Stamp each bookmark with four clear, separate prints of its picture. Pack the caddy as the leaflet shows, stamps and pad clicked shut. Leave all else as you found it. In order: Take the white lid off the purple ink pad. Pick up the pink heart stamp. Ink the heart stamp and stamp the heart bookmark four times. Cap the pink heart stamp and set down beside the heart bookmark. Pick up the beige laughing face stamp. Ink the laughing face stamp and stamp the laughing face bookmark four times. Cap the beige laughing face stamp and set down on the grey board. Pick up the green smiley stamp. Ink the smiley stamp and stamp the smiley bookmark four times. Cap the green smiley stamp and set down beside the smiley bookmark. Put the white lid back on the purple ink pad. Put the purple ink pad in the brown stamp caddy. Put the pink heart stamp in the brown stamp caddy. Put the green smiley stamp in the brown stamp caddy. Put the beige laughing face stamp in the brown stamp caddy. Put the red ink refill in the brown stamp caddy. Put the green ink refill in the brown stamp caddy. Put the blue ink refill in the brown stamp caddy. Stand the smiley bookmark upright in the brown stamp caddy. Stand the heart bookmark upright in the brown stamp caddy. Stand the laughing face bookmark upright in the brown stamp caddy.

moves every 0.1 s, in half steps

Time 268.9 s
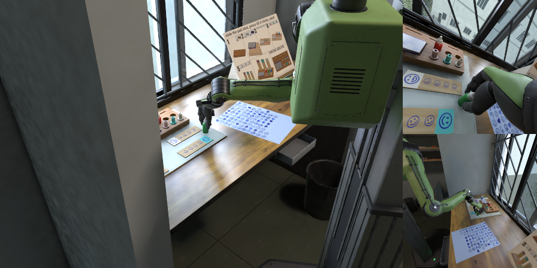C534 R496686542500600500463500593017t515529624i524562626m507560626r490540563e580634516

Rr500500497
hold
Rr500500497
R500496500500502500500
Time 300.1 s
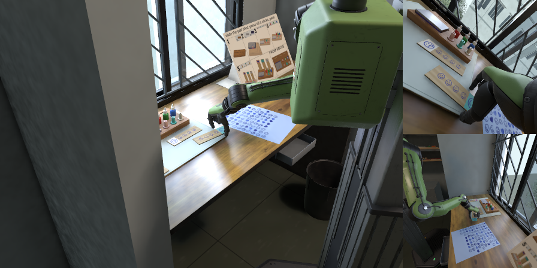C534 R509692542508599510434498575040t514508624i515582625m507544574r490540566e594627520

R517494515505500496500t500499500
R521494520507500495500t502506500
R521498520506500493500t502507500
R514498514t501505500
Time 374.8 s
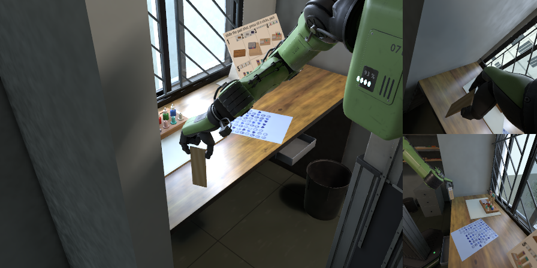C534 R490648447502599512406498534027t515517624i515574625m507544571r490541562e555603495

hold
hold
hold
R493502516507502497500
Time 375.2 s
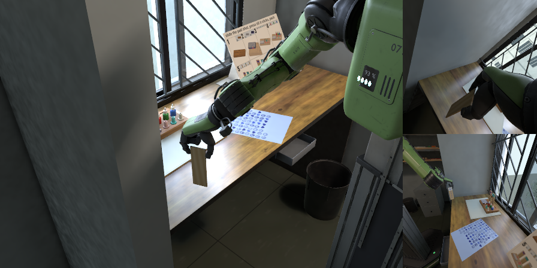C534 R490648447502599512406498534027t515517624i515574625m507544571r490541562e555603495

R489504537517504493500
R484506556526506490500
R477508567532508487500
R472506576533512485500
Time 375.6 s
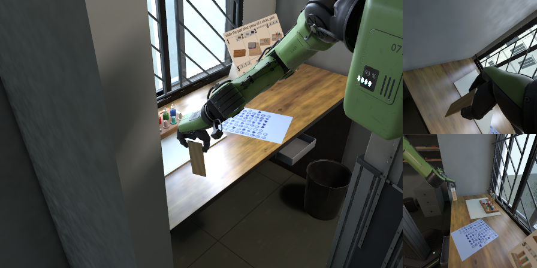C534 R487650458509596528407498537027t515517624i515574625m507544571r490541562e551602495

R470504581533514485500
R465502585533516485500
R462502588530518484500
R457500592528522484500
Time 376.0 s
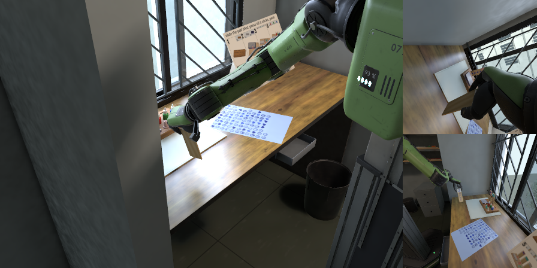C534 R481650476523585546412499547027t515517624i515574625m507544571r490541562e544602493

R453498598526524485500
R448498602523528487500
R447498605518530486500
R445494606513534490500
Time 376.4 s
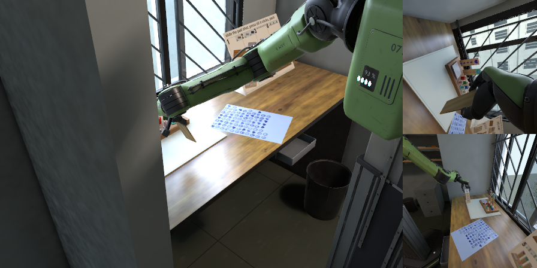C534 R471650496542574553423499563027t515517624i515574625m507544571r490541562e534601490

R446488601507536495500
R451482588502532499500
R461478569501526502500
R472478550500520504500
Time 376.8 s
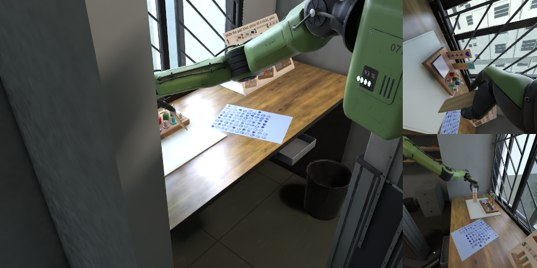C534 R462647514556571543440500580027t515517624i515574625m507544571r490541562e522598485

R476476537498516507500
R472466539497520508500
R466450546496526510500
R463434549493528516500
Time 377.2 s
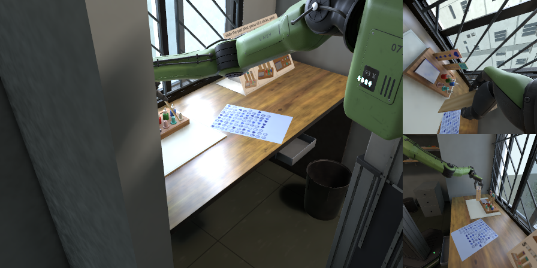C534 R456640522558575532453499588027t515517624i515574625m507544571r490541562e513593483

R465422548493530520500
R471412546494530522500
R478408543493530524500
R485404543495528526500
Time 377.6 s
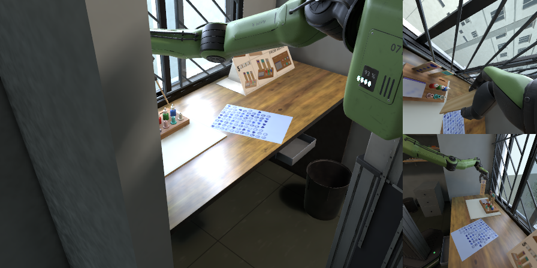C534 R450624531551585515473499596027t515517624i515574625m507544571r490541562e504581482

R488402541496528527500
R495400541498526527500
R501400540498526529500
R507400540498526529500
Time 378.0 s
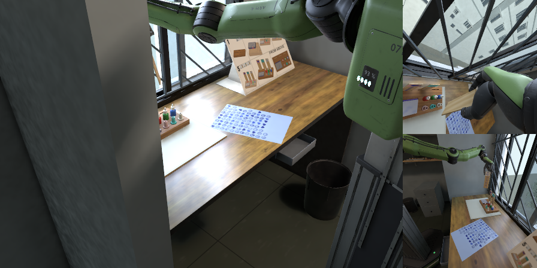C534 R448604539535593505493498600027t515517624i515574625m507544571r490541562e502568486

R513402538500526528500
R517406536502526527500
R520408533503526529500
R521410532505526528500
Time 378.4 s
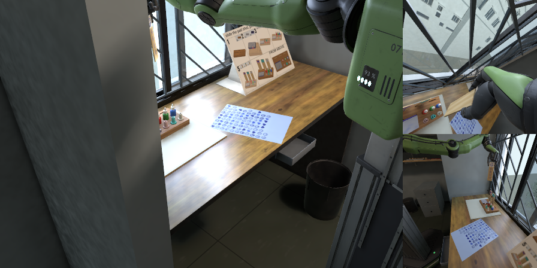C534 R450584547516599500512498599027t515517624i515574625m507544571r490541562e504558491

R523412530505524530500
R522416528507524529500
R523422525509524529500
R522426523511524528500
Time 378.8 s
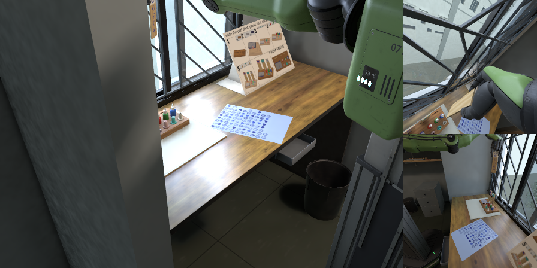C534 R454567553496600504530498595027t515517624i515574625m507544571r490541562e508552495

R521428522511524528500
R523430521513522527500
R521432520513522527500
R518442519512518525500
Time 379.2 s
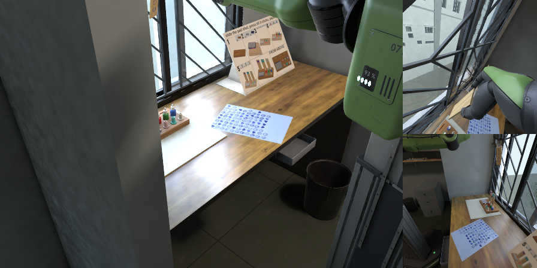C534 R457553558477596515545497589027t515517624i515574625m507544571r490541562e512548499

R514456514508512520500
R507474508504506511500
R503490501
hold
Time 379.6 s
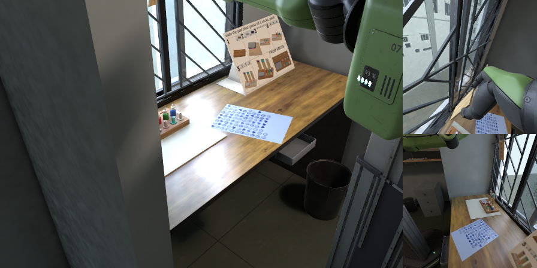C534 R459546560469593520551498586027t515517624i515574625m507544571r490541562e513546500

hold
hold
hold
R501500497
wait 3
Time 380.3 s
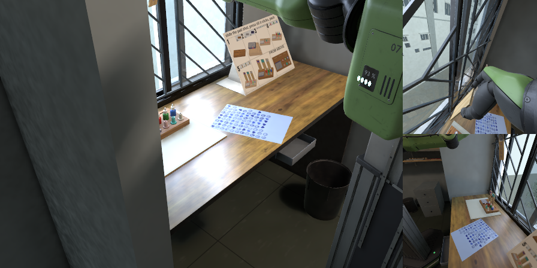C534 R459546560470593520551498586027t515517624i515574625m507544571r490541562e513546500

hold
R502506499e500506500
R502514499e500516500
R502524499e500524500
R499530498e500530500
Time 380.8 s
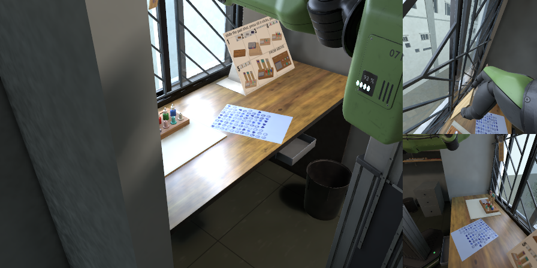C534 R459548560470593520551498586027t515517624i515574625m507544571r490541562e513549500

R499538498e500538500
R501546497e500544500
R502552499e500548500
R502558499e497548499
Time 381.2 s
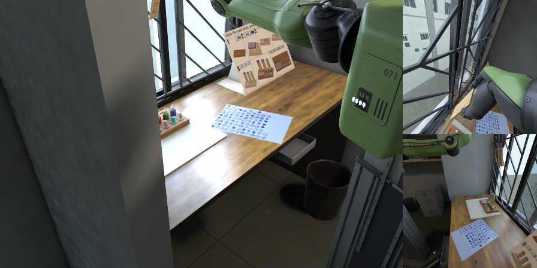C534 R459558560470593520551498586027t515517624i515574625m507544571r490541562e513558500

R502558499e497548499
R501552497e500548500
R503548497e500546500
R503548497e500546500
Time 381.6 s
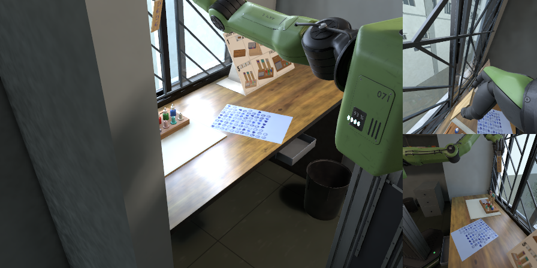C534 R459569560470594519551498586027t515517624i515574625m507544571r490541562e513568500

R504550499e500546500
R502550499e500546500
R502550499e500548500
R503550497e500546500
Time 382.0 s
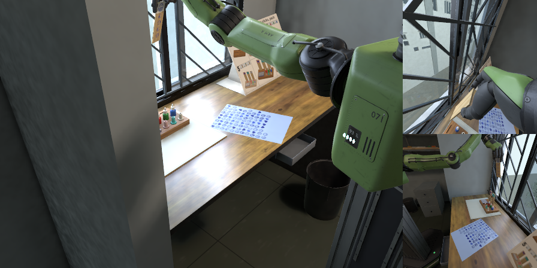C534 R459579560470594519551498586027t515517624i515574625m507544571r490541562e513578500

R503546497501500502500e500546500
R503546497e500546500
R504548499e500546500
R502550499e500546500
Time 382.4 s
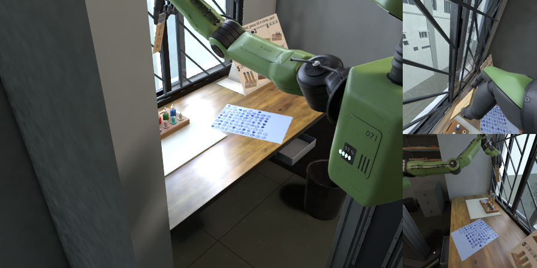C534 R459589560470593519552499586027t515517624i515574625m507544571r490541562e513588500

R502550499e500546500
R502550499e500546500
R502548499e500546500
R502550499e500548500
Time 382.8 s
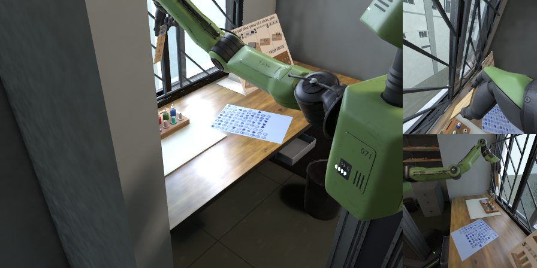C534 R459598560470594519552499586027t515517624i515574625m507544571r490541562e513598500

R503548497e500546500
R503550497e500548500
R501546497e500546500
R502550499e500546500
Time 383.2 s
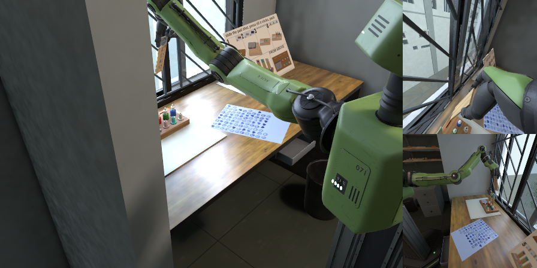C534 R459608560470594519552499586027t515517624i515574625m507544571r490541562e513608500

R502548499e500546500
R502550499e500546500
R502548499e500546500
R504548499e500546500
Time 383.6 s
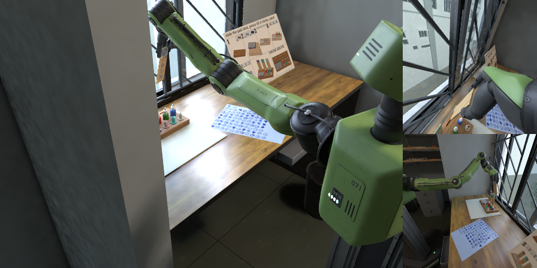C534 R459619560470593519552499586027t515517624i515574625m507544571r490541562e513618500

R503542497e500546500
R501536497e503544501
R502528499e501536502
R502520499e500524500
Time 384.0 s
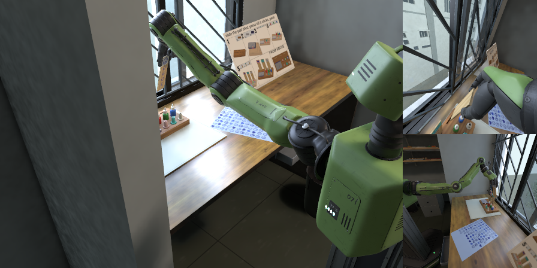C534 R459627560470593520551499586027t515517624i515574625m507544571r490541562e513627500

R500512500e500512500
R500504500
hold
hold
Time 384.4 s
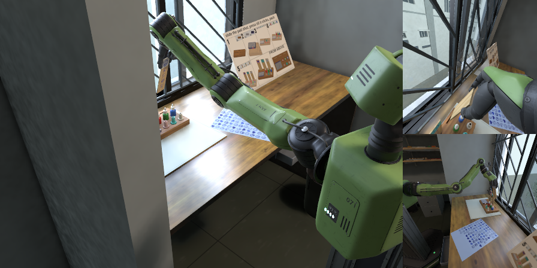C534 R459629560470593520551499586027t515517624i515574625m507544571r490541562e513628500

R496520506499510503500
R494542513496520506500t499508499i501493499m500500499
R491556516497526508500t500513498i502488498m500500497r500501498
R493556516497526510500t500515498i502485498r500500497
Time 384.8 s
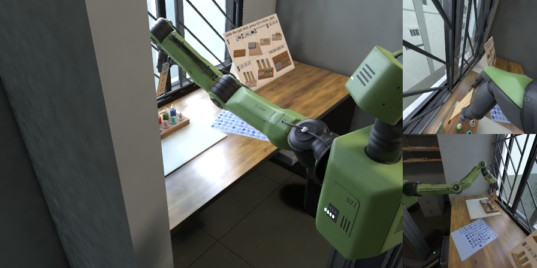C534 R458635562469593521561502580026t514518624i515573625m507544569r490541562e512630499

R495552515494520507500t502515498i502485497m500500497r500500497
R499548513491512506500m500500497r500501497
R500546511490506502500m500500497r500501497
R499546509487502501500m500500497
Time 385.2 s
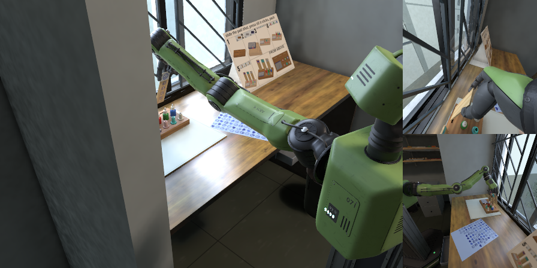C534 R457646565468593520568509572026t514518624i515572625m507544565r490542558e510631498

R501540508487498501500m500501498r500501498
R503532507489498500500
R503518503
hold
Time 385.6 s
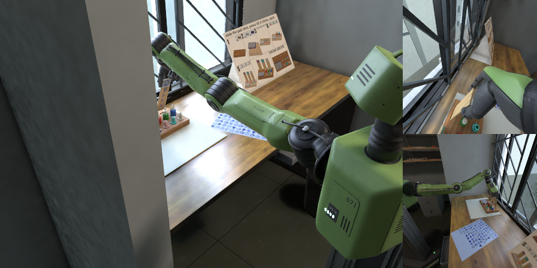C534 R458653566468594512568514572026t514518624i515572625m507545563r490543556e510630497

R500500500
hold
hold
hold
R500508500499500498500
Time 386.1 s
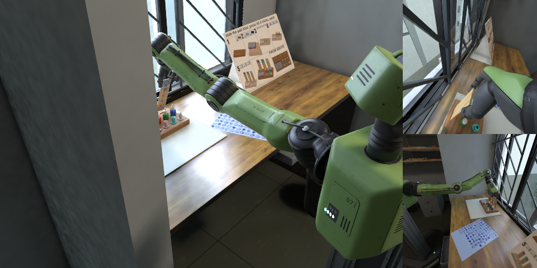C534 R458653566468594513568514572026t514518624i515572625m507545563r490543556e510631497

R500516500499498496500
R500520500497498497500
R499516498497500497500
R506510493496500495500
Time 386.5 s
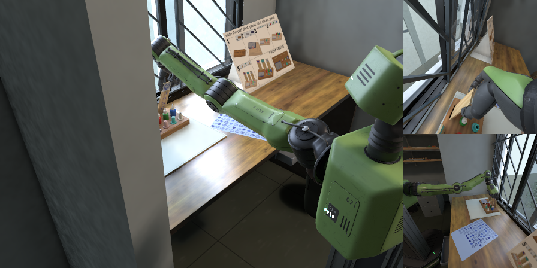C534 R458657566470595511568513572026t514518624i515572625m507545563r490543556e509631497

R512506487493498492500
R519506482489496487500
R525508475485496484500
R528512472482496481500
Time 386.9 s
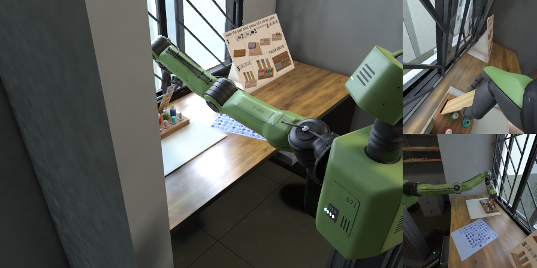C534 R462658562479598502567513573026t514518624i515572625m507545563r490543556e509631497

R526516473482496481500
R516514481489498487500t503515497i501487497m500500499
R505510491
R497508499
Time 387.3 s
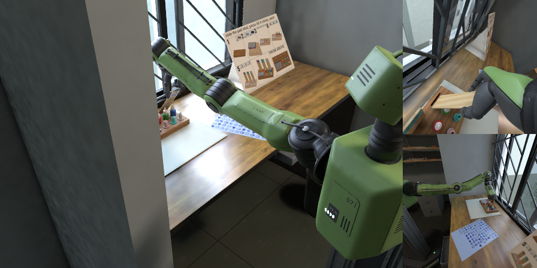C534 R465660559486599495568513572026t515518624i515572625m507545563r490543556e509631496

R496510501
R497510503
R497506503501500502500
R491496510507502506500t500515498i502486497
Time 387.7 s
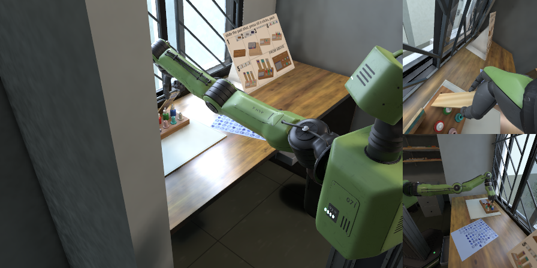C534 R464662559485599495567514573026t516518624i515573625m507545562r490543556e508631496

R484488519511502513500
R478486526515502516500
R476488527516504517500
R474492526516504517500
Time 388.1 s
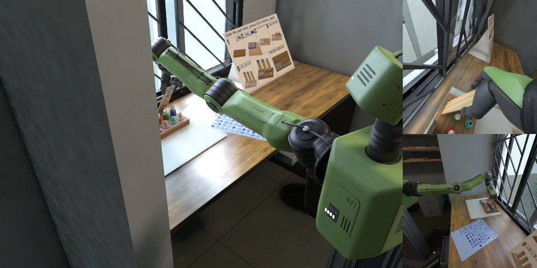C534 R460659564474596506568514572026t515518624i515572625m507545562r490543556e509631496

R474494526516504517500
R472498526517504517500
R472498526517504517500
R476498520515502516500
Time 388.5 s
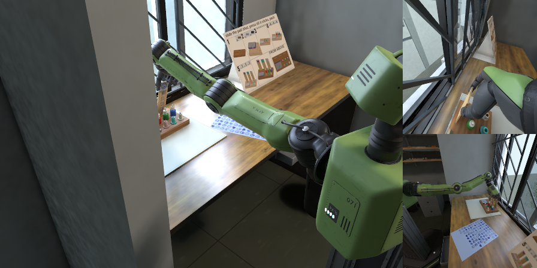C534 R454658570463591517568513572026t515518624i515572625m507545562r490543556e509632496

R483500516509502512500
R493500509505502507500
R500498506
R508498510
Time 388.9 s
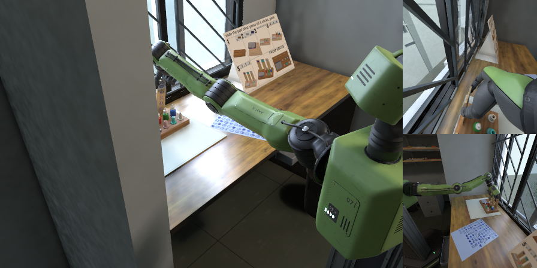C534 R453658572460589520568514572026t515518624i515572625m507545562r490543556e509632496

R511498513502500499500
R507502506503500497500
R495506493506500493500
R482508481515500490500
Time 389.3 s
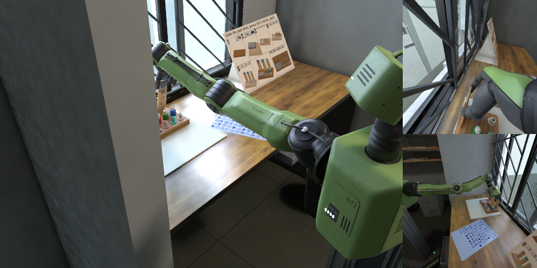C534 R453658573463590523568510572026t516518624i515572625m507545562r490543556e509632496

R474510474521500487500
R482512477517500489500
R490510487509500494500
hold
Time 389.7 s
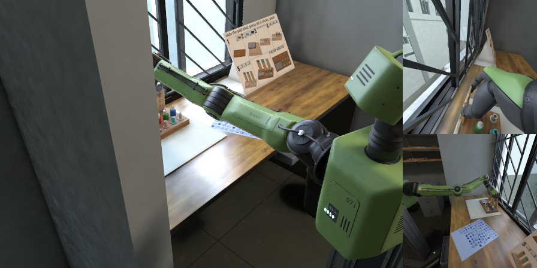C534 R450660569468589532569498573026t516518624i515572625m507545562r490543556e508637495

hold
hold
hold
hold
hold
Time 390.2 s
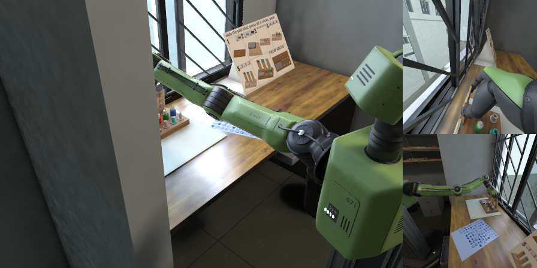C534 R450660569468589532569498573025t515518624i515572625m507545562r490543556e508637495

hold
hold
hold
R500502500
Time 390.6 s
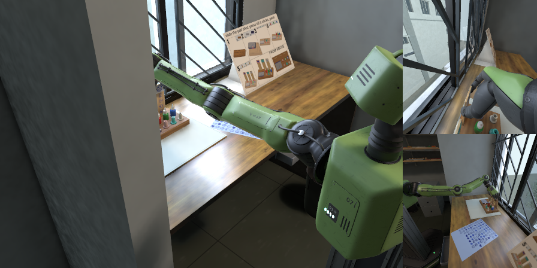C534 R450660569468589532569498573025t516519624i515572625m507545562r490543556e508637495

R500506500499500498500t500511498i501490498
Rt500504500i500496500
Rt500499500i500501500
Rt500498500i500501500
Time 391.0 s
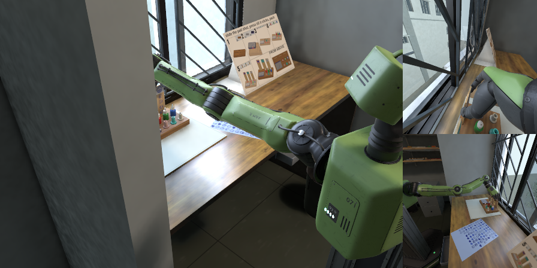C534 R450661569469590532569498573029t515516625i515575625m507545562r490543556e508637495

Rt500497500i500503500
Rt500497500i500503500
Rt500496500i500505500m500499505r500498504
Rt500498500i500504500m500499506r500497506
Rm500500507r500497507
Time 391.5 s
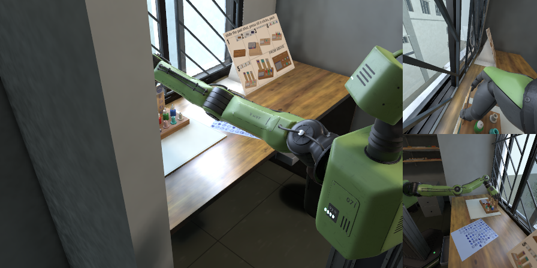C534 R450661569469590532569498573034t515513625i515579625m507544567r490541559e508637495

Rm499500506r500499506
Ri500501500m499500505
Rr500501502
Rm500500502
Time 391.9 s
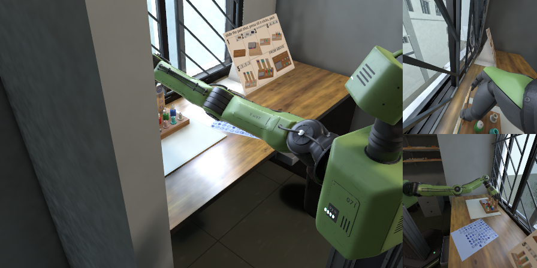C534 R450661569469590532569498573035t515512625i515580625m506544573r490540565e508637495

Rr500500501
hold
R501498497
R509492490496500495500
R519484482491500488500
R528472478488500485500
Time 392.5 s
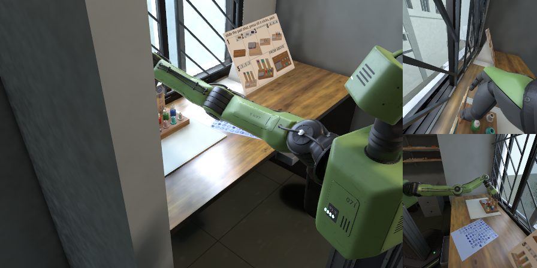C534 R452660567472592529569498573035t515512625i515581625m506544574r490540566e508637495

R530464477487500488500t500496500i500504500
R528448483t500488500i500513500
R525432492496498501500t500488500
R523420499500496506500i500508500
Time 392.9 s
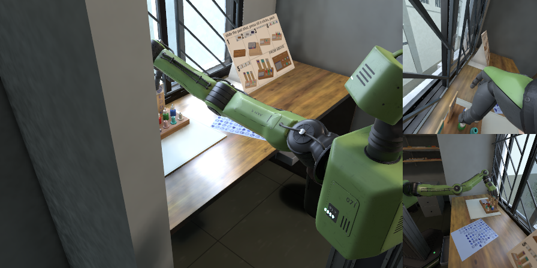C534 R457650564476594524568499573050t515503625i515592626m506544574r490540566e510633497

R523414504504496511500
R521410505510494513500
R519412505510494513500
R517426504510494513500
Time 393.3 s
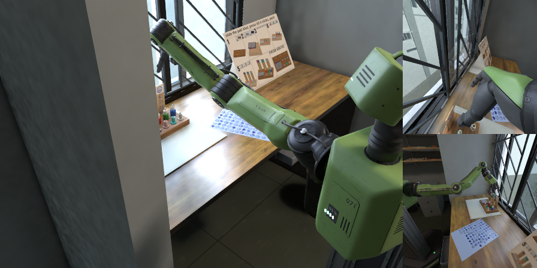C534 R461632565467591527565501576055t515500625i515594626m506544574r490540566e514629500

R512442504508496510500
R506468500507496506500
hold
R500500500500500500500
